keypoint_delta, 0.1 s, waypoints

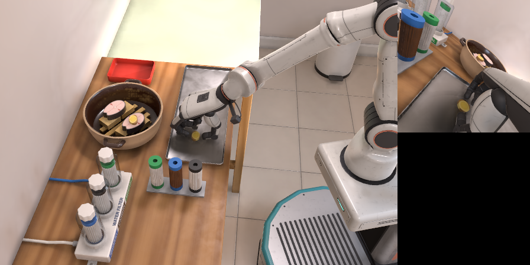R -2 1046 920, -4 100 1, -99 -4 15, 22, tips 24 36 154, 24 97 156, 9 62 105, -14 57 94, -31 55 85. Base. Camera 1048, 1 74 67, 100 -1 0

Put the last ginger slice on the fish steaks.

R500499500496500500505500499t500504501i500498500m500500500r500500500l500500500 B500500500
